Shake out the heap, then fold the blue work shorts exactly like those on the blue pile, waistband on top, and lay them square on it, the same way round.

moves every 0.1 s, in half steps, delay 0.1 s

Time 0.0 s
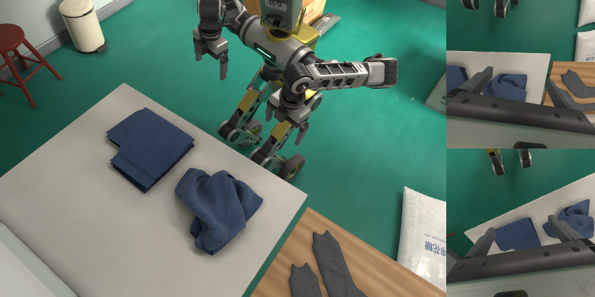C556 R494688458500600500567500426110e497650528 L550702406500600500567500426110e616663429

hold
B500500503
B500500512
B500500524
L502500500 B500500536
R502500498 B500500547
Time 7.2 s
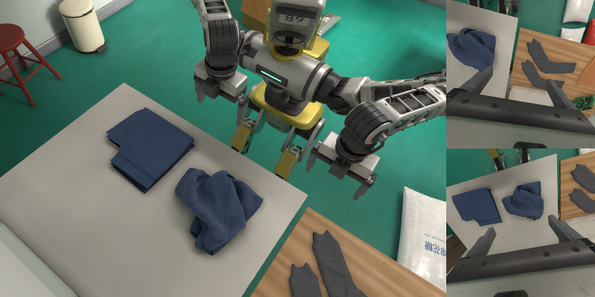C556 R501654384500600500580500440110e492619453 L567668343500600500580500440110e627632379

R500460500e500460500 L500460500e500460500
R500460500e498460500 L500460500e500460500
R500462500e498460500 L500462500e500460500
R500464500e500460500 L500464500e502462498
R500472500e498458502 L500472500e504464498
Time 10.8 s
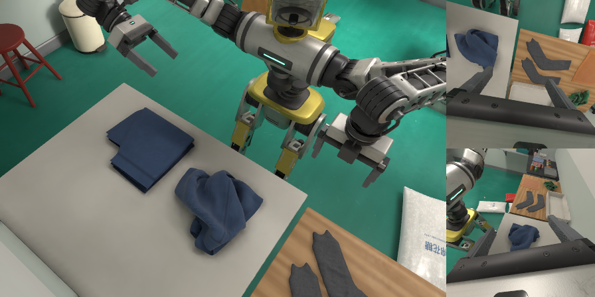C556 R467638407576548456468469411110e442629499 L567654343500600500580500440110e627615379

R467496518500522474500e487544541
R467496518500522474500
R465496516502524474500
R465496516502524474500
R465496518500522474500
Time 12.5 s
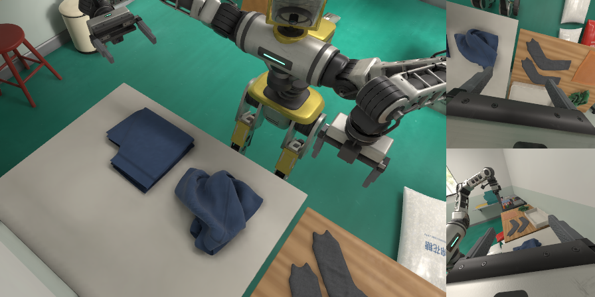C556 R447636417562510422422500437110e441651523 L567654343500600500580500440110e627615379

L512504497504496504500
L516506495504494506500
L520510495506492506500
L522512495507490508500e522516503
L522514495507490508500e526518506
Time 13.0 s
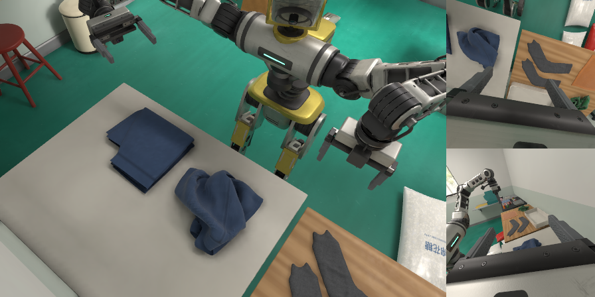C556 R447636417562510423422500437110e441651523 L570656342495600504583506444110e632619379

L524518496507488510500e530526502
L526522498509488513500e534532500
L526526498513488513500e536536500
L524530500515488515500e534540500
L522534501515488517500e536548500
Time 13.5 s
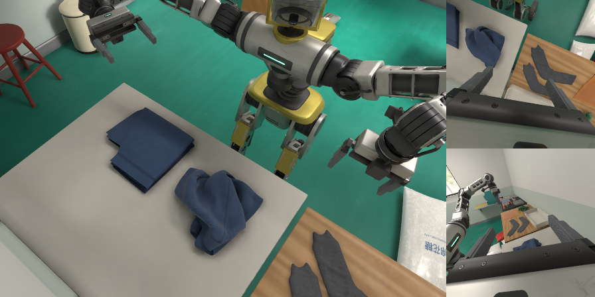C556 R448636417562510423422500437110e441651523 L577661341484598512587520455110e640626379

L518536503517488517500e534552498
L514540507519488517500e530554498
L507546510521490519500e528564496
L497548514523492520500e524570494
L489550517523494520500e517576489
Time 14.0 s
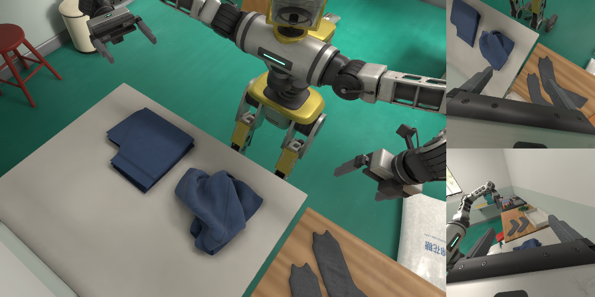C556 R447636417562510423422500437110e441651523 L582672343465590525586542470110e650642379

L479550521525498522500e511578489
L468548526527500522500e503582486
L456550527527500522500e497582488
L439556516519492517500e489572483
L431562486504474504500e489546487
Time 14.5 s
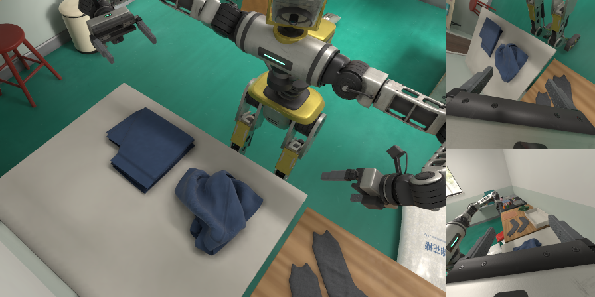C556 R447636417562510423422500437110e441651523 L574686349447572544575564485110e652664375

L439556450486456493500e493512492
L461546421473448490500e506484500
L480534407464446494500
L494520403458448497500
L500504406456454503500
